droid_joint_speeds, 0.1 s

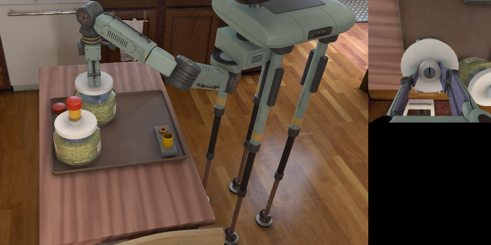R joints -31 117 75 78 -115 -109 -39, 735 -124 186, 0 0 -100, 26 96 0, 46. Torso joints 589. Base. Camera 1155 1118 1060, -43 -64 -64, -86 50 9

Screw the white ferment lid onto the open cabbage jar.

[-0.03, -0.07, 0.01, 0.10, 0.04, 0.06, -0.04, 0.69, -0.001, 0.000, 0.000, 0.00]
